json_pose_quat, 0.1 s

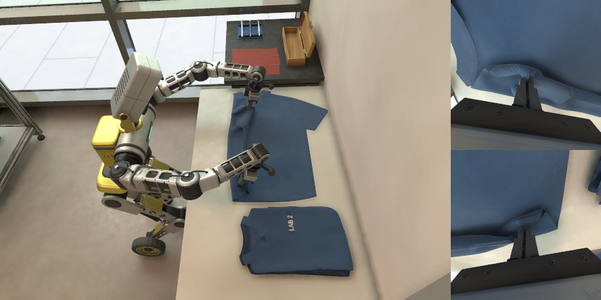R 508 -166 842, -36 0 -93, 0 -100 0, 3. L 550 285 853, -21 -1 -98, 0 -100 1, 3. Base. Camera 530 -880 1959, -7 62 -78, 100 3 -6
{"right": {"position": [0.508, -0.166, 0.842], "rotation": [0.002, 0.983, 0.000, -0.182], "gripper": 0.003}, "left": {"position": [0.550, 0.285, 0.853], "rotation": [0.003, 0.995, 0.000, -0.105], "gripper": 0.003}, "base": [0.000, 0.000, 0.000]}

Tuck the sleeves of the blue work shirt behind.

{"right": {"position": [0.513, -0.166, 0.832], "rotation": [0.000, 0.982, 0.000, -0.189], "gripper": 0.001}, "left": {"position": [0.557, 0.286, 0.838], "rotation": [0.001, 0.994, 0.000, -0.106], "gripper": 0.000}}
